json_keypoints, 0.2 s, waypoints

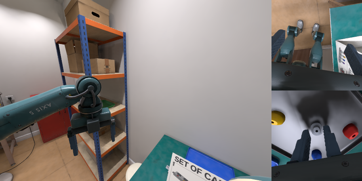R 13 -667 34, 0 0 -100, -97 25 0, 25. L 415 -43 372, 0 0 -100, 0 -100 0, 110. Base. Camera 112 -44 633, 86 -45 -24, -47 -88 0
{"right": {"points": [12.5, -667.9, 154.1, 34.6, -673.1, 34.1, -8.9, -661.8, 34.0]}, "left": {"points": [414.5, -43.4, 491.8, 414.7, -108.4, 371.8, 414.5, 21.6, 371.7]}, "base": [0.0, 0.0, 0.000]}

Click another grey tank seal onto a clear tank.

{"right": {"points": [13.3, -667.6, 145.2, 35.4, -673.0, 25.3, -8.1, -661.9, 25.2]}, "left": {"points": [414.4, -43.4, 491.3, 414.6, -108.4, 371.3, 414.5, 21.6, 371.3]}, "base": [0.2, 0.1, 0.000]}
